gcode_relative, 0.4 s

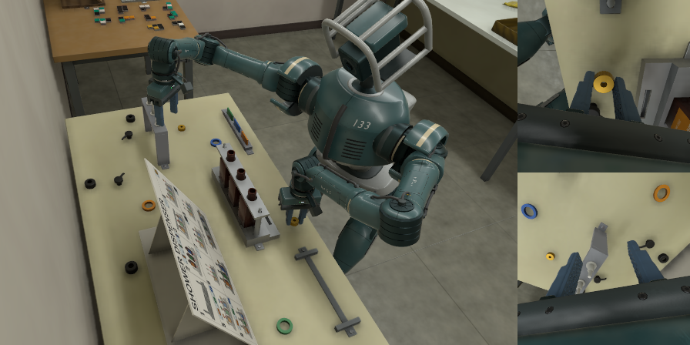R 400 -410 231, 1 0 -100, 95 33 0, 62. L 286 21 39, 0 0 -100, 79 -62 0, 27. Base. Camera 1007 422 995, -57 -44 -69, -67 73 9

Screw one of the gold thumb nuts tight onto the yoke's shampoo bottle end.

T2 G91 G1 X43.0 Y-17.2 Z75.9 A-0.1 B0.0 C10.1 S0.9
